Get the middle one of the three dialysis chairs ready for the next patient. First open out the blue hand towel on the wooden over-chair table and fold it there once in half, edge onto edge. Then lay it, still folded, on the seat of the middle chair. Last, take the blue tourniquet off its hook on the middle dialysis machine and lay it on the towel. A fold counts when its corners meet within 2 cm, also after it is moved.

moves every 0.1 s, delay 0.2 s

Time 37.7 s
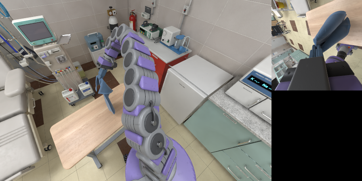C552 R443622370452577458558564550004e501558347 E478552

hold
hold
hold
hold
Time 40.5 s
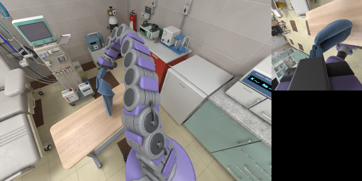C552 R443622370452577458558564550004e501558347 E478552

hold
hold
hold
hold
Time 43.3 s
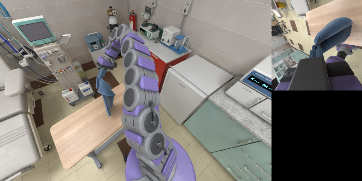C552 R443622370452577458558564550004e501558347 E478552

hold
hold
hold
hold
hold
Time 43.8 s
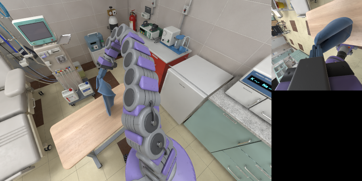C552 R443622370452577458558564550004e501558347 E478552

hold
hold
hold
hold
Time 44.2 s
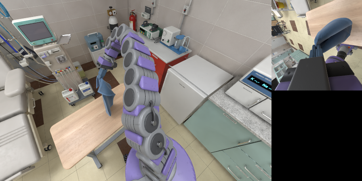C552 R443622370452577458558564550004e501558347 E478552

hold
hold
hold
hold
hold
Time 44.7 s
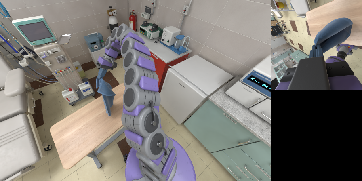C552 R443622370452577458558564550004e501558347 E478552

hold
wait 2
R517503516500506501500
R533508532500513501500
R541509539499516501500e530510515
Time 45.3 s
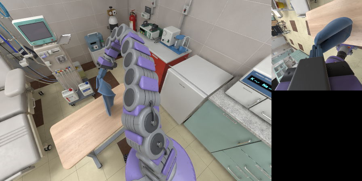C552 R443622370452577458558564550004e501558347 E478552

R540508539500515500500e527507515
R540509539501515500500
R539510538500516500500e524513513
R539510537500516500500e523514514
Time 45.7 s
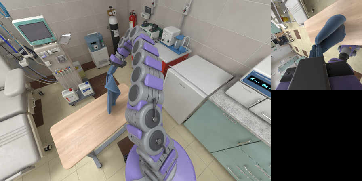C552 R458626386444576468567565537004e513562352 E478552

R539510538500515500500e522514515
R538509537500515500500e521514515
R538510537500515500500e521515515
R538509537500516500500e520518515
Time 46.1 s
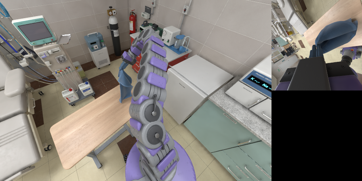C552 R475631403438576482573565521004e523567358 E478552

R539508537500516500500e521518515
R538509537500515500500e522519515
R538510537501515500500e523519516
R535513535501516500500e519522513
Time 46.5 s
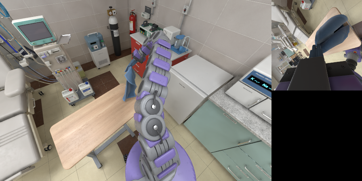C552 R492636419436576496576565503004e533574365 E478552

R531516532501516500500
R523524525500516500500
R516531519501516500500
R509538511501516500500
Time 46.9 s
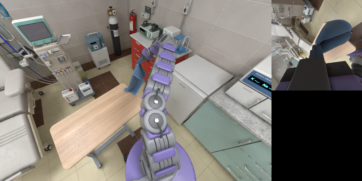C552 R508642435436576511575564486004e541584370 E478552

R503545506500516499500
R499549503500515499500
R497552500501515499500
R496552498501515499500
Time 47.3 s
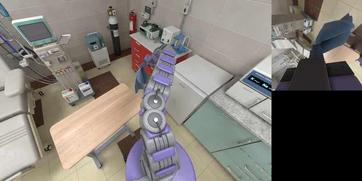C552 R513660442441576525569565469004e543591370 E478552

R496552499500516500500
R497553500500516500500
R497553499500515499500
R496553499500515499500
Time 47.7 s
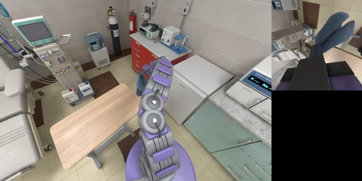C552 R513684443448576538561565454004e541601369 E478552

R496549499500514499500
R497529499501509499500
R498508498501504499500
R498498497500501500500
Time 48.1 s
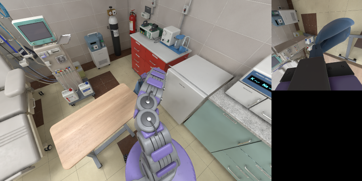C552 R512707443457577548550564441004e534616369 E478552

hold
hold
hold
R498499498
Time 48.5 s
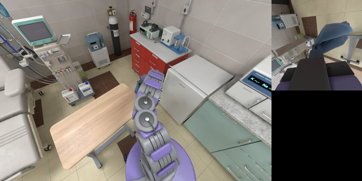C552 R512709443460577550548564440004e533618369 E478552

R497499498
R497498498
hold
hold
